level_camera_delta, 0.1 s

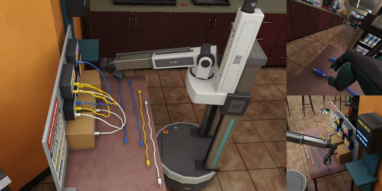R -118 1285 1644, -3 96 29, 99 -1 14, 23, tips 15 29 122, 24 66 123, 6 67 123, -9 31 78, -18 32 70. Base. Camera 2095, 4 66 75, 100 -6 0

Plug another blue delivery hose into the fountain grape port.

R499501503500500500501t500500500i500500500m500500500r500500500l500500500
